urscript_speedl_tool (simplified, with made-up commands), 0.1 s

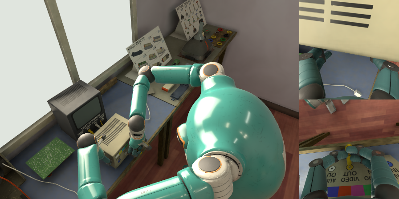R -61 935 561, -2 100 3, -62 1 -78, 0, tips 0 -11 130, 12 1 130, -12 9 130. L -242 907 510, 0 96 26, 87 13 -47, 90, tips 0 54 145, 12 -53 146, -12 -53 147. Base. Camera 967, 0 71 71, 100 0 0

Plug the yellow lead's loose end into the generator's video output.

right: speedl(in_tool([-0.014, -0.001, -0.010, 0.00, 0.00, 0.00]), a=5)
right: rq_move(255)
right: set_thumb([0.000, 0.000, 0.000])
right: set_index([0.000, 0.000, 0.000])
right: set_middle([0.000, 0.000, 0.000])
left: speedl(in_tool([0.000, 0.000, 0.000, 0.00, 0.00, 0.00]), a=5)
left: rq_move(72)
left: set_thumb([0.000, 0.000, 0.000])
left: set_index([0.000, 0.000, 0.000])
left: set_middle([0.000, 0.000, 0.000])
set_base([0.000, 0.000, 0.00])
